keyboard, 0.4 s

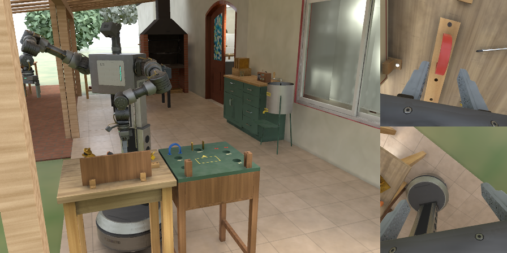R -980 342 1928, 0 100 0, -92 0 38, 110. L -377 616 1692, 0 100 0, -30 0 95, 45. Base. Camera 747, 0 28 96, 100 1 0

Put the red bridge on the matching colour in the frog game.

L> d1 f35 s1
